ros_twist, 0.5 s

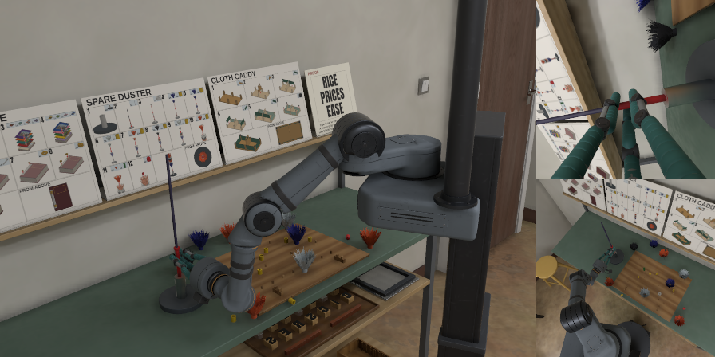R 697 140 149, 90 -44 0, -22 -44 -87, 18. Base. Camera -136 1270 888, 40 -85 -35, -91 -41 -4

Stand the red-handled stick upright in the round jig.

twist: {linear: {x: 0.000, y: 0.000, z: -0.021}, angular: {x: 0.00, y: 0.00, z: 0.00}}
gripper: {position: 0.000}
cmd_vel: {linear: {x: 0.000, y: 0.000}, angular: {z: 0.000}}
